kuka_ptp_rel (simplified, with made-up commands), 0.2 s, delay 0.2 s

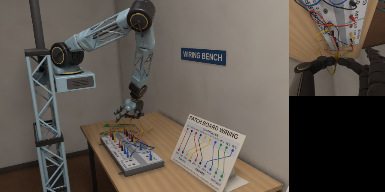R joints 55 66 35 137 123 -3 43, 422 34 222, 2 57 -82, -95 28 17, 4, tips 0 -16 159, 30 95 177, 0 11 159, -30 103 174. Torso joints 824. Base. Camera -149 -1488 765, 39 89 -24, 91 -41 -5

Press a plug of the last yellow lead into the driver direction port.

PTP_REL {A1 -1.37, A2 5.75, A3 -8.59, A4 -0.42, A5 -4.52, A6 10.89, A7 -4.46}
GRIP(0.0)
SET_thumb({thumb_x 0.0, thumb_y 1.2, thumb_z -1.3})
